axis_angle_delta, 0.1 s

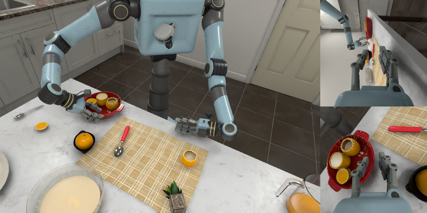R 320 -396 818, -13 69 -71, 97 -6 -23, 29. L 450 -51 809, -55 -81 -18, 11 14 -98, 32. Camera 1028 -346 1454, -72 25 -65, 27 96 7

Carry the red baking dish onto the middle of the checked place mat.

right position: -0.3 0.4 -1.7; rotation: -0.28 0.05 -0.96 0.3; gripper: 2.8
left position: 0.0 0.0 0.0
